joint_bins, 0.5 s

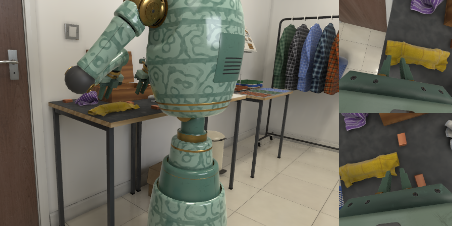R joints 34 19 -63 123 59 -134 -64, 389 -54 895, 47 1 -88, 1 -100 -1, 24. L joints 24 39 -51 134 52 -117 -81, 386 170 891, 50 0 -87, -1 -100 0, 24. Torso joints 359. Base. Camera -626 868 1094, 64 -73 -22, -75 -66 4

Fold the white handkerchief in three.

128 130 128 129 128 130 127 55 128 126 127 128 128 125 129 55 128 127 115 128
